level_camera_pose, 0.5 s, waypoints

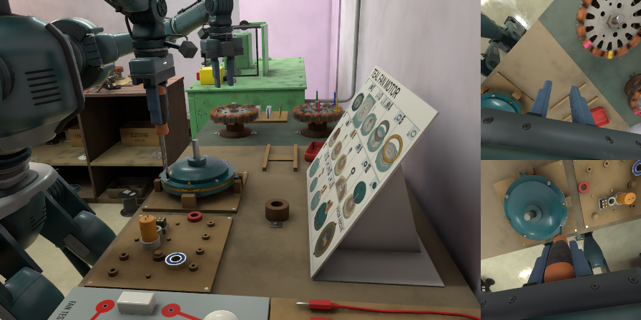R -176 196 776, 0 100 -1, -18 -1 -98, 29. L -56 190 1108, 0 100 0, 89 0 45, 30. Base. Camera 386, -2 36 93, 100 5 0
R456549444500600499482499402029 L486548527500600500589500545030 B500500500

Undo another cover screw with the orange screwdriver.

R456550444500600499430499428001
